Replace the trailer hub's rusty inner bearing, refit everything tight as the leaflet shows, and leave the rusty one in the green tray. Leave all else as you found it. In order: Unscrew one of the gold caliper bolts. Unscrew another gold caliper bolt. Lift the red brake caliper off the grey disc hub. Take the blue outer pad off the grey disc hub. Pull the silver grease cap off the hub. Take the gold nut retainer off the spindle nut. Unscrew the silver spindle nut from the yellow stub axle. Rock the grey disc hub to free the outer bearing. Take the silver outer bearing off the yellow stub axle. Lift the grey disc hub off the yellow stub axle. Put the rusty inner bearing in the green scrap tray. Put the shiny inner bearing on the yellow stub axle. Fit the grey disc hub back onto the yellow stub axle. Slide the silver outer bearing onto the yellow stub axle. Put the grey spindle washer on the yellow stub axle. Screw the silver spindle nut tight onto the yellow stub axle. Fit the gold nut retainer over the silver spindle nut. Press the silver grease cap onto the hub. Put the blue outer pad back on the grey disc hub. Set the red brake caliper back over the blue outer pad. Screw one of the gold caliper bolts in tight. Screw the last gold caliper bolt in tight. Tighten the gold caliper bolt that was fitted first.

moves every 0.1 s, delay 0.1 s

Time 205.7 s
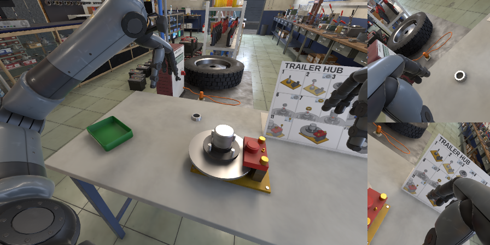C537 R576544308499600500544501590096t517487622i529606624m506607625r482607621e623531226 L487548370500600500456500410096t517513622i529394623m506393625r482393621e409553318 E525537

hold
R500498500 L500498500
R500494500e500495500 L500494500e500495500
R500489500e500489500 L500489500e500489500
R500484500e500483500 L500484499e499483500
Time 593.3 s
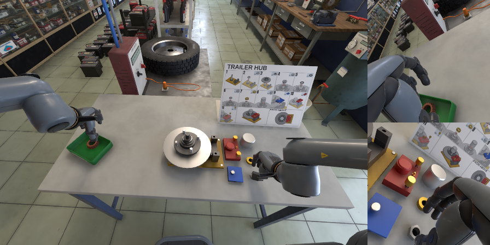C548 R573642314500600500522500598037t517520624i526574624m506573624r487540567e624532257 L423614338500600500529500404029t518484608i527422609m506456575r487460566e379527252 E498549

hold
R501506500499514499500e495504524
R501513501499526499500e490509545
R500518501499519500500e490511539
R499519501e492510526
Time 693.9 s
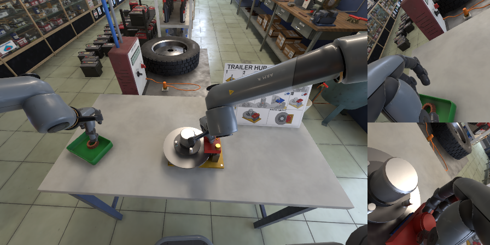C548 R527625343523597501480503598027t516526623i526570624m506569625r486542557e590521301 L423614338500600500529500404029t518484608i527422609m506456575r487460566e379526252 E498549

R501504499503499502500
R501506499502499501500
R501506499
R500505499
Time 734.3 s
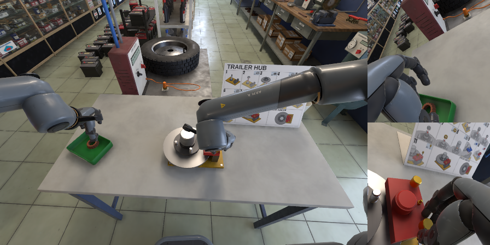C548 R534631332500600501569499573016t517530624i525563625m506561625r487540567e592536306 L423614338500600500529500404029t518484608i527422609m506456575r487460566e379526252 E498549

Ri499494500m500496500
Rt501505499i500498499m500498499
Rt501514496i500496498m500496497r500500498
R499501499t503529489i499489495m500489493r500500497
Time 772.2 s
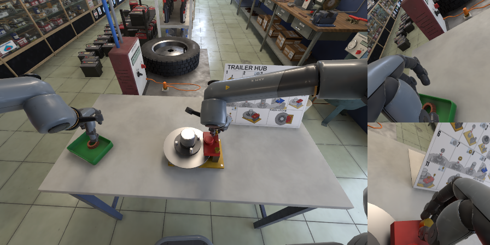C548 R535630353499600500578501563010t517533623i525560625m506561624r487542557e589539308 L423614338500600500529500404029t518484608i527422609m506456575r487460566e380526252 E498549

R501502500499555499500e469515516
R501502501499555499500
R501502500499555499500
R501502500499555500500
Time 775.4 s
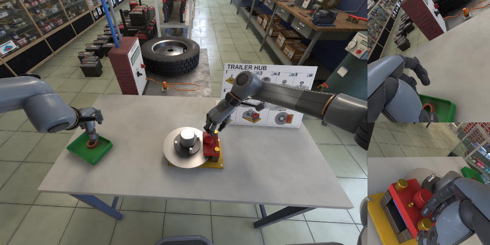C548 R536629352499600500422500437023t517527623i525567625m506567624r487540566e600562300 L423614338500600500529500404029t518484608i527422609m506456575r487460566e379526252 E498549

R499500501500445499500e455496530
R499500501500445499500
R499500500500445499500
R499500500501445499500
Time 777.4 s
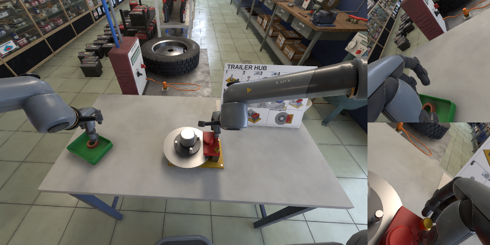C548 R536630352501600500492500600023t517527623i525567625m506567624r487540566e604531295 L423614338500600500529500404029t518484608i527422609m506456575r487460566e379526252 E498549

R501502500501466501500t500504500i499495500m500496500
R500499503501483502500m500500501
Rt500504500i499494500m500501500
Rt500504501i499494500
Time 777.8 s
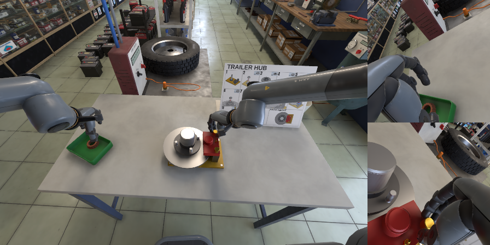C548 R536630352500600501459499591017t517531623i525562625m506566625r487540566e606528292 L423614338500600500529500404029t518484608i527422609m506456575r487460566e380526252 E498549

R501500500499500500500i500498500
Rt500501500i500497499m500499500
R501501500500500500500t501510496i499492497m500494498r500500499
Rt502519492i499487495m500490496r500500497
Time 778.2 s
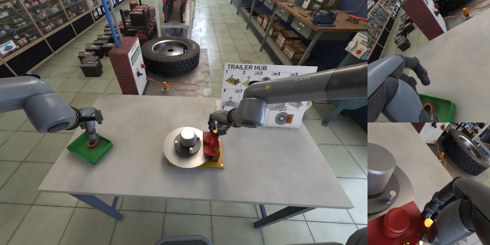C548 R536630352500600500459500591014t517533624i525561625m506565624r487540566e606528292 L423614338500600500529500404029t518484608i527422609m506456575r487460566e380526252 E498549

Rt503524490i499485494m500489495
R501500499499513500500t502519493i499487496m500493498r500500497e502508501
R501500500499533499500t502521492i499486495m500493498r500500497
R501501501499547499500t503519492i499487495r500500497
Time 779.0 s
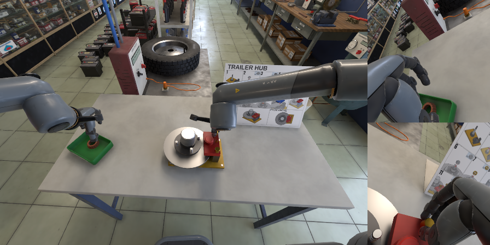C548 R535630353499600500559501581010t516534623i525559624m506562623r487540559e594537304 L423614338500600500529500404029t518484608i527422609m506456575r487460566e380526252 E498549

R502501500499555498500e464514522
R502501500499554499500
R502501500499554499500i499487495r500501499
R502501500499554499500
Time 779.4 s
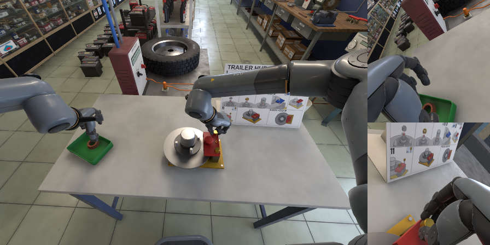C548 R535630353500600501599500512010t517534623i525559624m506562623r487542557e581545312 L423615338500600500529500404029t518484608i527422609m506456575r487460566e380526252 E498549

R501501500499554500500
R501501499500554500500
R501502499500554500500
R501502499500555501500
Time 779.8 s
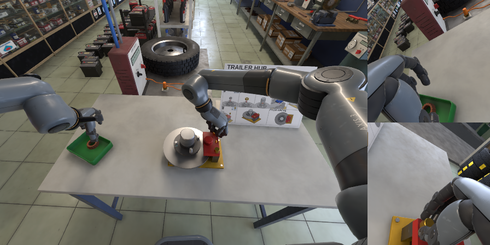C548 R535630353501600500576500435010t517534623i525559624m506562623r487542557e575554314 L423614338500600500529500404029t518484608i527422609m506456575r487460566e379526252 E498549

R501501499500555501500e507515497
R501501499500554501500
R501501499500554500500
R500501499500555500500
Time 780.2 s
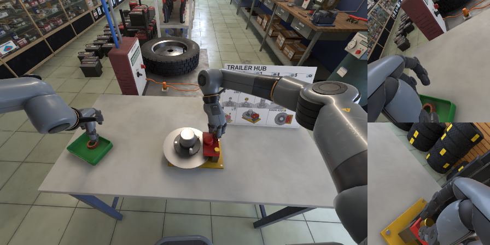C548 R536631352501600500504500400010t517534623i525559624m506562623r487542557e581561311 L423615338500600500529500404029t518484608i527422609m506456575r487460566e379526252 E498549

R500501500501555501500
R499501500501555501500
R497502500502555500500
R495503501502556499500t501517493i500496498m500489494r500501500 L497501501
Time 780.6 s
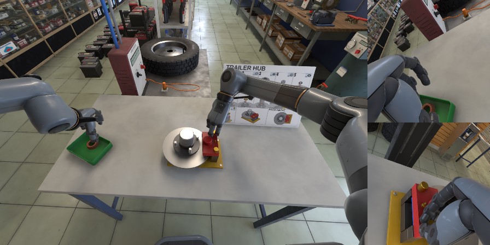C548 R536630352500600499430499429003t519539621i524552622m506566625r487542557e596564303 L423614339500600500529500404029t518484608i527422609m506456575r487460566e379527253 E498549

R495503502502555499500t500517494i500496499m500486494
R496501504502555500500m500484493 L498501501
R497501505502556501500
R498501506502546501500t499509497i500498500m500491497
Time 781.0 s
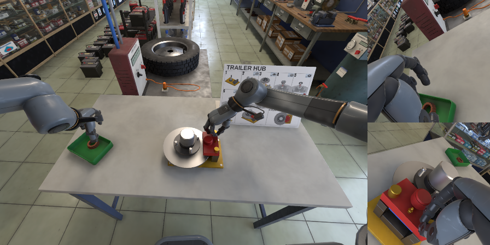C548 R535631351501600498400501504002t520539622i524551622m506564624r486543557e612560290 L423614339500600500529500404029t518484608i527422609m506456575r487460566e379527253 E498549

R500500506502526501500t500501500i500500499m500499500
R501501506502510501500t500499499i500501499m500501500
R501501507t500499499i500502500m500502500 L501501503
R502500506t499499499i500503500m500503499
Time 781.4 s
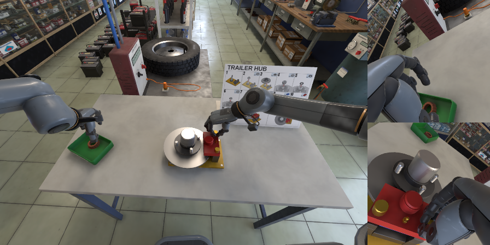C548 R535631351500600499404500528005t521536622i524551621m506566624r486543557e616558286 L423615338500600500529500404029t518484608i527422609m506456575r487460566e380527253 E498549

Rt499498500i500504501m500503500 L501501502
Rt499498500i500505501
Rt499498500i500505501m500499500 L500501502
Rt500499500m500497500
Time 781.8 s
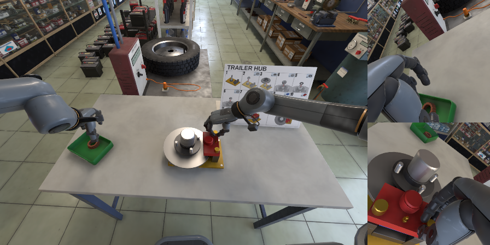C548 R536631351499600499404500528012t520534622i524556622m506568624r486543557e616558285 L423615339500600500529500404029t518484608i527422609m506456575r487460566e380526253 E498549

Ri500502500
hold
Ri500498500
R500499503
Rt499501500i500496499 L499500500
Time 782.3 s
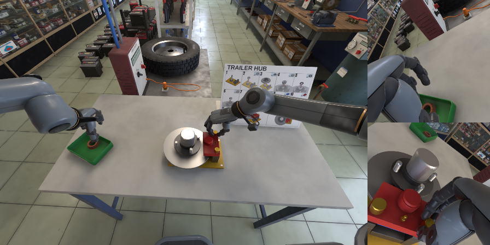C548 R536631351499600499404500528013t520533622i525560623m506566624r486543557e616558285 L423615338500600500529500404029t518484608i527422609m506456575r487460566e380526253 E498549

Ri500496499
Rt499502499i500496498 L500500500
R502499503501489499500i500495498
R502497504501468499500t500503499
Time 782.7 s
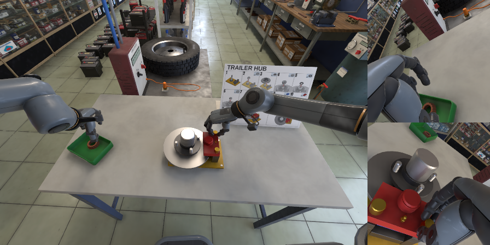C548 R535631351500600499403500526013t520533622i525559623m506566624r486543557e615559286 L423615338500600500529500404029t518484608i527422609m506456575r487460566e380527252 E498549

R502496505501452500500i499494498
R501495506501446500500
R501496506502445500500i499493498
R500498505502445500500t499503499i499492497
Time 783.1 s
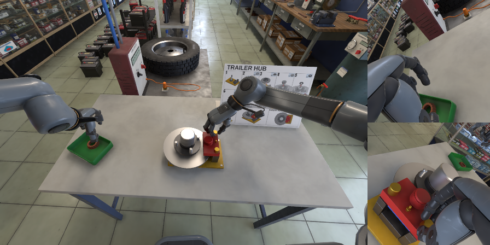C548 R536630352500600499410500457013t520533622i525560623m506566624r486543557e603564298 L423615338500600500529500404029t518484608i527422609m506456575r487460566e379527252 E498549

R499498505501444500500i499491497
R499499504501445500500i499490497
R499499504501445500500t499503499i499490496
R498500504501444500500i499489496
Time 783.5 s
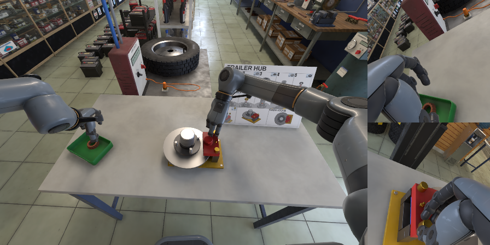C548 R536630352500600499470499405011t520533621i525559623m506564624r486543557e585563310 L423615338500600500529500404029t518484608i527422609m506456575r487460566e379527252 E498549

R497500503502444500500t500504499m500501500
R497499502502444500500i499489496e479480510
R497500502501444500500t501504499e484474507
R497500501500444500500i499489495
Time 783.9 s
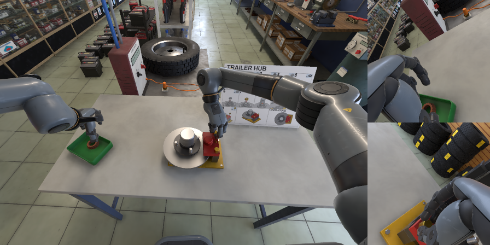C548 R536629353500600500550500413012t519533622i524557623m506566624r486543557e576555314 L423614338500600500529500404029t518484608i527422609m506456575r487460566e379527252 E498549

R496499501500444500500t501505499
R496500500501444501500
R497500498501444501500t500505499
R497500497500444501500i499494497
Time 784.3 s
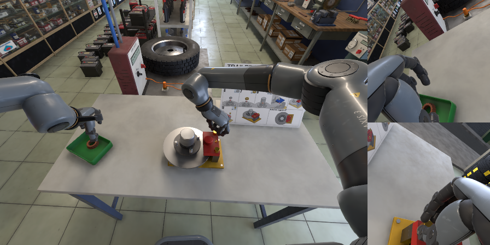C548 R536629353500600501597500478009t520534621i524553621m506566624r486543557e578545313 L423614338500600500529500404029t518484608i527422609m506456575r487460566e379526251 E498549

R498500496499444500500i500495498
R499500495500443500500
R500500495500444501500t499504498i500497499 L501499499
R502500495500444501500
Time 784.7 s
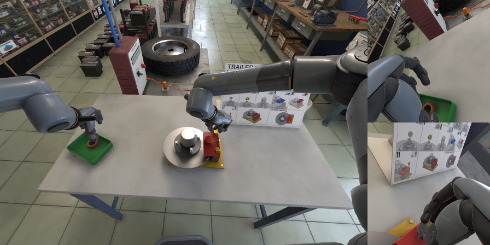C548 R535628353500600501582500557007t521535621i524552620m506566624r486543557e588536307 L423614338500600500529500404029t518484608i527422609m506456575r487460566e380526251 E498549

R503500495500444500500i500498500
R503502496500444500500i500499500 L502499500
R504504496500446500500t498501500i500499500
R504506496501449501500
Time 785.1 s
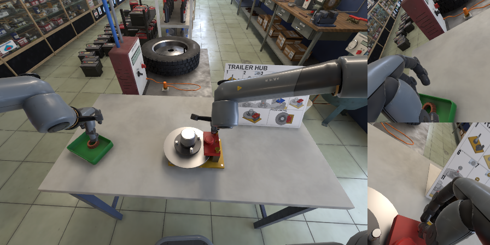C548 R535628353500600500514500599005t521538620i524554621m506566624r486543557e603532296 L423614339500600500529500404029t518484608i527422609m506456575r487460566e380526252 E498549

R505507498500455501500t495492504i501507503m500498501r500497510e516494482 L501500500
R505506500501471500500t495490504i501508503m500496501
R505503502501487501500t496494502i500505502m500501500
R502500501500495501500t500508498i500496499m500497498r500500501 L500500501
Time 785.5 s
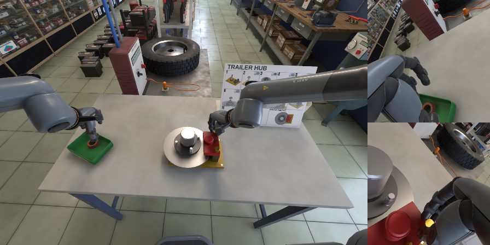C548 R536630353501600500462500593016t517530623i525562625m506564625r487540566e607530292 L423614338500600500529500404029t518484608i527422609m506456575r487460566e380526252 E498549

R500499500t502519494i499490497m500493496r500500497
Rt502517495m500493497
Rt501508498i500494498m500499500r500500497
Rt501510497i499492497m500499500r500500497 L500500500
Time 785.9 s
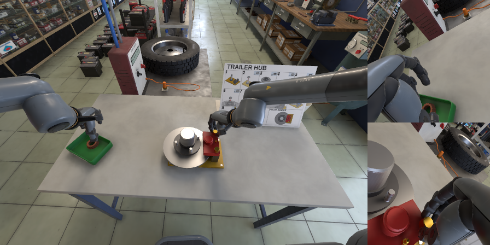C548 R536630353500600500460500592012t517533623i525562625m506561623r487540563e607530292 L423614338500600500529500404029t518484608i527422609m506456575r487460566e380527252 E498549

Rt502513496i499491497m500498499r500500497
R499499500t502514495i499490497m500497498r500500497
R498499500t502516495i499489497m500495499r500500497
hold
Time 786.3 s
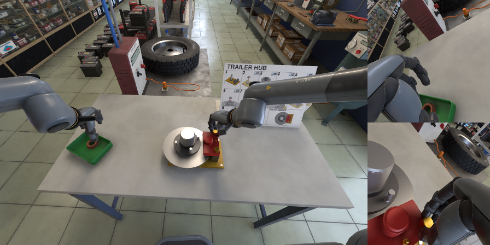C548 R536631353500600500460500592012t516533623i525562625m506561623r487540560e607530292 L423614338500600500529500404029t518484608i527422609m506456575r487460566e379527252 E498549

Rt503519494i499488496m500494498r500501498
Rt503521492i499487495m500494497
Rt504524491i499486495m500493497r500501499
R498500499500510500500r500502499e502507501
R498500499499529499500m500493497
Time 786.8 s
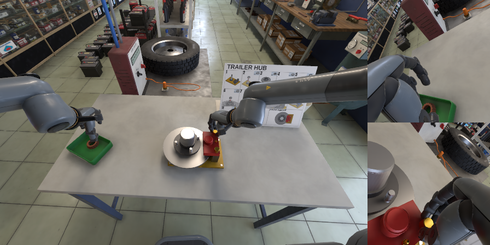C548 R536630353500600500462500592011t516533623i525560625m506560623r487541557e607531292 L423614338500600500529500404029t518484608i527422609m506456575r487460566e379526252 E498549

R498500500499544499500
R498500501500551499500
R498500501500554499500
R499501501500555499500
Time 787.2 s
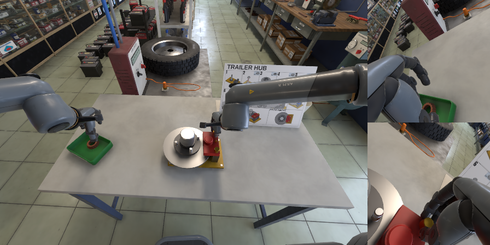C548 R535630353500600500527500596011t515533623i525560625m506560623r486543556e599537301 L423614338500600500529500404029t518484608i527422609m506456575r487460566e379527252 E498549

R499501502500555499500
R499501502499555499500e463515523
R499501502499555499500
R499501502500555499500t507524491i499487495m500492496
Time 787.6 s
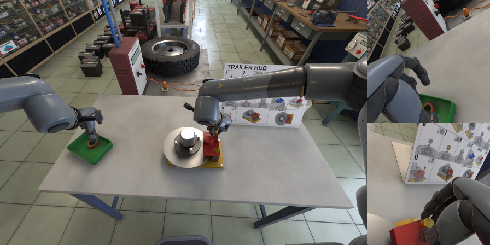C548 R535630353500600500589500546011t515533623i525560625m506561623r486543556e584544311 L423614338500600500529500404029t518484608i527422609m506456575r487460566e379527252 E498549

R500501502500555500500
R500501502500555500500e481519508
R500502501499555500500e482512506
R500502501499555500500e487509504
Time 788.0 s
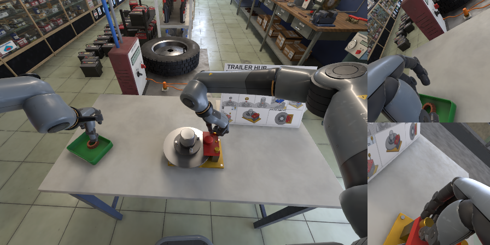C548 R535630353500600500594500465010t516534623i525561625m506561623r486543556e575551314 L423614338500600500529500404029t518484608i527422609m506456575r487460566e379526252 E498549

R501502501500555500500
R501501501500555500500
R501501501499555500500
R501502501499555500500
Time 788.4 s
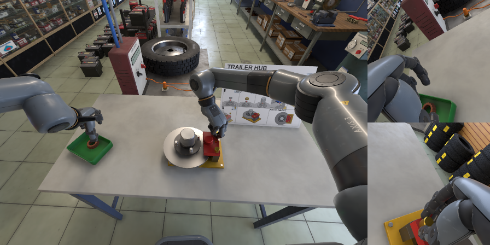C548 R535630353500600500538500408010t517534623i525562625m506561623r486543556e577558313 L423614338500600500529500404029t518484608i527422609m506456575r487460566e379527252 E498549

R501501500500555500500
R501501500500555500500
R499502499500556500500t505521491m500490495
R496503500501557500500
